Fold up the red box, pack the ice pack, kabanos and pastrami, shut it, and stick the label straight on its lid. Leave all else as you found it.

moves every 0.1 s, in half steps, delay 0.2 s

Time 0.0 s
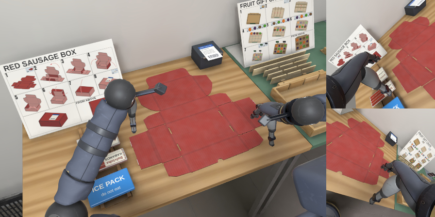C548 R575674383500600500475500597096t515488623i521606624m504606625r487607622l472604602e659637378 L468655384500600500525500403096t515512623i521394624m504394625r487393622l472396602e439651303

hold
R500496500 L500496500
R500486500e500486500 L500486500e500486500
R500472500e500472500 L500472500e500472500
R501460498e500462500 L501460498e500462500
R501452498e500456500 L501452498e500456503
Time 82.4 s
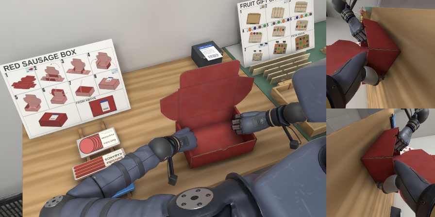C548 R566703406479579557405497469006t513537623i521558624m504557624r487559621l472558610e674641378 L510703389486580558404503473006t513464623i520442624m504442624r488442622l473441609e438646302

Li500503499m500502500
Lt502491497m500503499
Li500504499
Rl499499500
R496502505 L499502504r500501500
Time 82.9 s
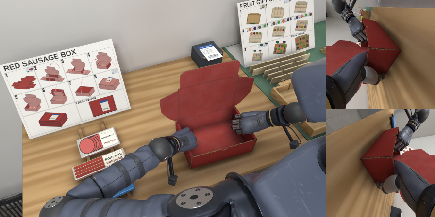C548 R566703406479579557405497469006t513537623i521558624m504557624r487559621l472558610e674641378 L510703389485580559404503473005t514463623i521442624m504442625r487442621l473441609e438646302

R490502520502498501500 L490502515t501490497
R480502535502496501500 L482502529503498500500
R477504543502496501500t500507498i501499500m500497499 L480504535503496500500r500502499
R478502544502496501500t500508498 L480502535503496500500
R478502544502496501500i500499500 L480502535502496501500
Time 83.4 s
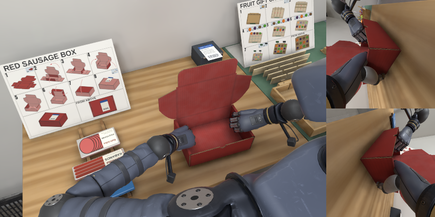C548 R564703410478579557405497468006t513537623i521558624m504557624r487559621l472558610e672640381 L508703392485579559404503472005t514463624i521443625m504442625r487442622l473441609e438646303

R477504545502496501500t500509497 L480504538t500490497
R478504544500496500500t500511497i500498499 L479502537503498500500
R479504540500496500500t500508497i500498499 L480502532503496500500r501501500
R487504526t500503500i500499500m500499500l500499500 L488504521
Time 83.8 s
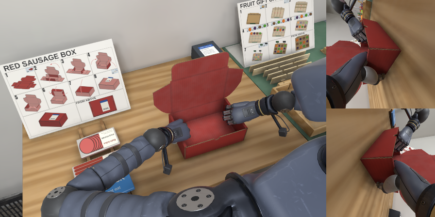C548 R559703419476579557406497465006t513537624i521558625m504557625r487559621l472558610e666638387 L504703400483579558405502469005t514463624i521443625m504442624r487443621l473441609e438644307

Rt500499500i500501500m500501500r500501500l500501500 Lt500491498i500503499
R500502503t500498500i500502500m500502500r500503500l500503500 L500502500t500490497
Rt500497500i500504500m500504500r500504500
Rt500496500i500505500m500505500r500505500l500505500
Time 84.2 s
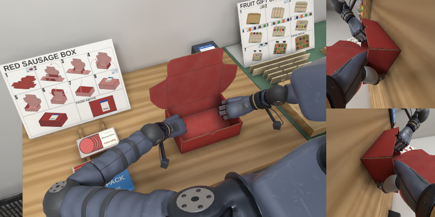C548 R556703424476579556407497463007t513536624i521558625m504558625r487559621l472558610e662636391 L501703404482579558406503467005t513463624i521443625m504442625r488442622l473441609e439644310

Rt501493500i500506501m500506500r500505500l500510500
Rt502494500m500505500
Rr500502501l501505499
Rt501498500i500501500
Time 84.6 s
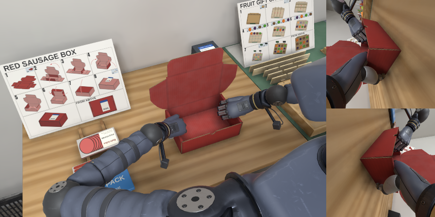C548 R556703424476579556407497463017t513531624i521564625m504564625r487565621l472564610e662636391 L501703404482579558406503467005t513463624i521443625m504442625r488442622l473441609e439644310

R502498501
R500468500496500499500
R500434500488500496500
R502416497478500493500
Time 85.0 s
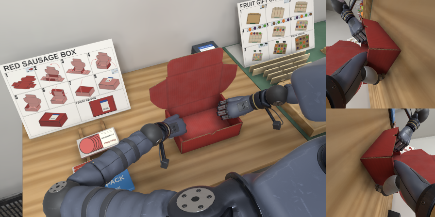C548 R556702424476579556407497463024t515527624i521566625m504567625r487567622l473569609e662636391 L501703404482579558406503467005t514463624i521443625m504442625r488442622l473441609e439644310

R505416497471498492500t500495500i500505500m500504500r500505500l500504500
R517426501468498495500t500487500i500513500m500513500r500511500l500510500
R532440508466498501500r500511500l500510500
R552454515467500510500r500508500l500507500 Lt499491496i500504498
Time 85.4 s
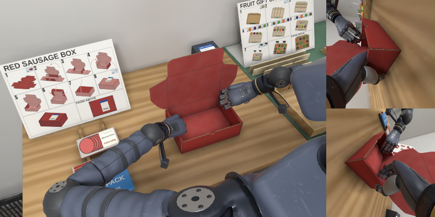C548 R557686424479587544407496464026t515526624i521567625m504567625r487568622l473570609e662624393 L501703404482579558406503467005t513463624i521442625m504442625r488442622l473441609e439644310

R566462519469504516500l500504500
R574466523470506519500
R574466523470506519500
R574466523470504519500
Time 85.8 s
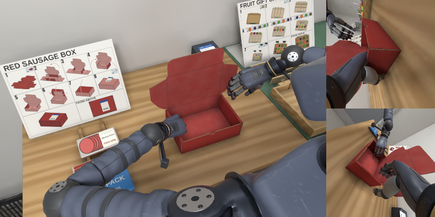C548 R568675425473594522408481467050t515515624i521579625m504579625r487579622l473581609e670622388 L501703404482579558406503467005t513463623i521443624m504442625r488442622l473441609e439644310

R574468523470504519500e525498474
R571470520471506521500e522492479
R564472519474504517500 Le499496502
R540480514484502510500
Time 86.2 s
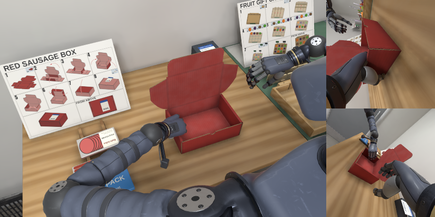C548 R584667429459591502411461477050t515514624i521579625m504580625r487580622l473582609e677623381 L501703404482579558406503467005t513463623i521443624m504442625r488442622l473441609e439643310

R516494505492502504500
R503500500
hold
hold
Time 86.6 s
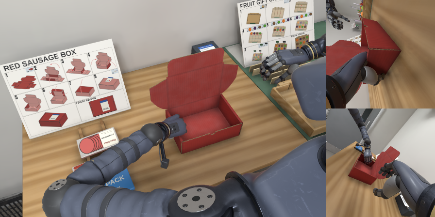C548 R593663432450586491415450485050t515514624i521579625m504580625r487580622l473582609e679622379 L501703404482579558406503467005t513463623i521443624m504442625r488442622l473441609e439643310

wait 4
Lt499495499i500502500m500501500r500501500
Lt500499500i500500501m500501500r500501500
Lt500501500i500499500m500498500r500498500l500498500
Lt500503500i500497500m500497500r500497500l500497500
Lt500504500i500496500m500496500r500495500l500495500
Lt500507500i500494500m500494500r500492500l500492500
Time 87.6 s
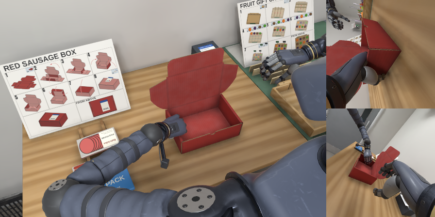C548 R593663432451587491415450485050t515514624i521579625m504580625r487580622l473582609e679622379 L501703404482579559405503467008t513465624i521442625m504441625r488441622l473440609e439643310

Lt501506500i500495500m500495500l500493500
Li500496500m500496500
Lt501502500
hold
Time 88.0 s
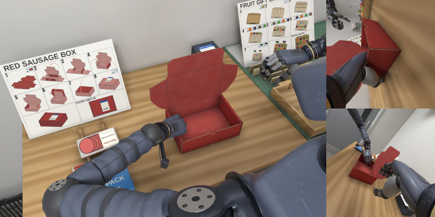C548 R593663432451587491415450485050t515514624i521579625m504580625r487580622l473582609e679622379 L501703404482579559405503467021t514471624i521435625m504435625r488433622l473432609e439643310

L500484500498500499500t501501501
L502448501492502497500
L496420499482504494500t501509500i500490500m500491500r500491500l500491500
L479412491473502489500t500517500i500482501m500484501r500485500l500482500
L464422482473498486500t500524500i500476501m500478501r500479500l500480499
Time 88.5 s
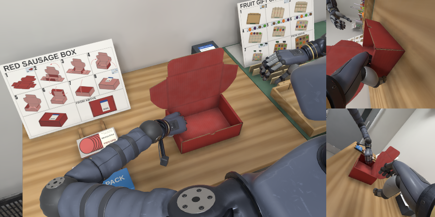C548 R593663432451587491415450485050t515514624i521579625m504580625r487580622l473582609e679622379 L501695404484582555405503468025t515473625i521434625m504433625r488432622l473431609e437635312

R498498499 L449442475477494484500t500526500i500475500m500476500r500480501l500480496
L451462472482486484500t500521499m500478500r500482499l500485495
L467478474487474487500m500486499r500487499
L480490477492466491500i500495499r500491499l500495497
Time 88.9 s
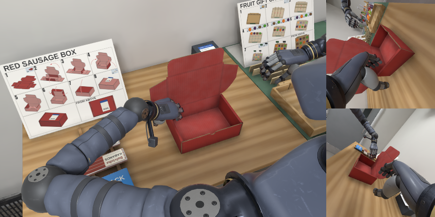C548 R593663432451587491415450485050t515514624i521579625m504580625r487580622l473582609e679622379 L492681399492592539407506464081t515502625i521404626m504406626r488407623l472405607e433626306

L485492478493464492500
L486492479496464492500
L483492479496464492500
L482492478493464492500
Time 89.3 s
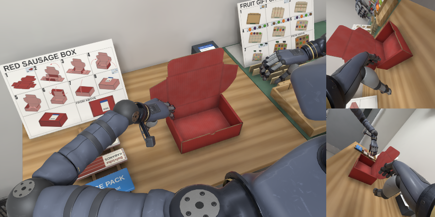C548 R593663432451587491415450485050t515514624i521579625m504580625r487580622l473582609e679622379 L488679394490595531417510445096t515510624i522397625m504396625r488396622l473400605e431624300

L483492479493464492500
L486490479496464492500
L485490478496462492500
L483492476493462492500
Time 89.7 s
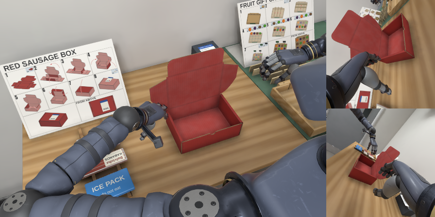C548 R593663432451587491415450485050t515514624i521579625m504580625r487580622l473582609e679622379 L484677390488596525436512424096t515510624i522397625m504396625r488396622l473401605e430623294

L483492479493464492500
L483492479495464491500
L485492478495464491500
L485492478493464492500
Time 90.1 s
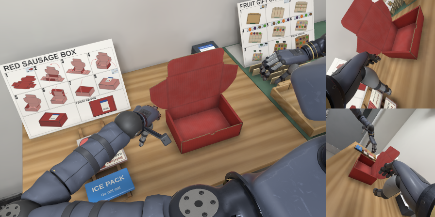C548 R593663432451587491415450485050t515514624i521579625m504580625r487580622l473582609e679622379 L481675384488598517461512409096t515510624i522397625m504396625r488396622l473401605e430623289

L482492478495464493500
L482492478495464493500
L485492478493464492500
L485492478493464492500
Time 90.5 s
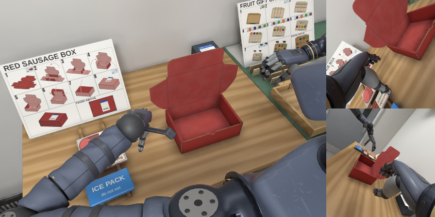C548 R593663432451587491415450485050t515514624i521579625m504580625r487580622l473582609e679622379 L477673379491599511489510401096t515510624i522397625m504396625r488396622l473401605e430623285

L483492479493464492500
L480494477495466493500
L477496471495468493500
L469502465495474493500
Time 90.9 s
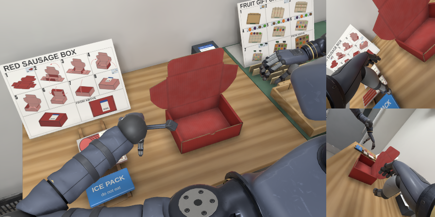C548 R593663432451587491415450485050t515514624i521579625m504580625r487580622l473582609e679622379 L473671374495600504517505402096t515510624i522397625m504396625r488396622l473401605e430622284

L459510458497480495500
L451518449498486496500
L443524440498492499500
L438530433500496500500
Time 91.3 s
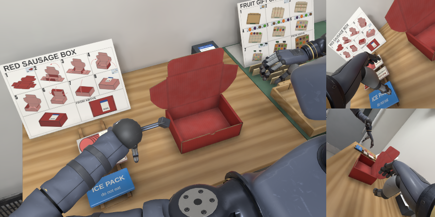C548 R593663432451587491415450485050t515514624i521579625m504580625r487580622l473582609e679622379 L466672367499600500537501407096t515510624i522397625m504396625r488396622l473401605e430619276

L435534431
L446542445
L469552468e510492477
L486546489e500508497
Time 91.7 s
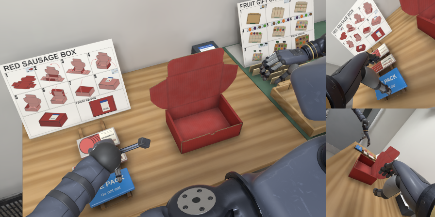C548 R593663432451587491415450485050t515514624i521579625m504580625r487580622l473582609e679622379 L453678352500600500541500409096t515510624i522397625m504396625r488396622l473401605e435611256

L496526499
L498510499
hold
L501500498
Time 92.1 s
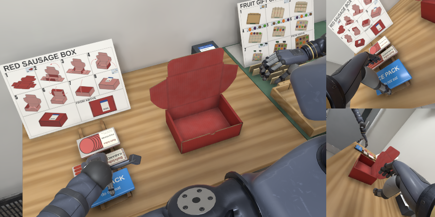C548 R593663432451587491415450485050t515514624i521579625m504580625r487580622l473582609e679622379 L448687348500600500541500409096t515510624i522397625m504396625r488396622l473401605e436610253

hold
hold
L498522499t500501500r500499500l499496498
L500542497
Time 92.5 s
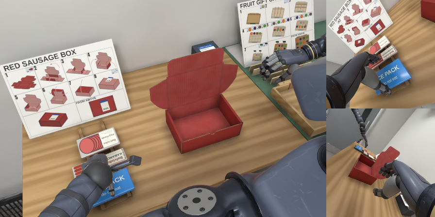C548 R593663432451587491415450485050t515514624i521579625m504580625r487580622l473582609e679622379 L448688348500600500541500409096t515510624i522397625m504396625r488396622l473401605e436610253

L500546497
L500540497
L500532497
L500524500
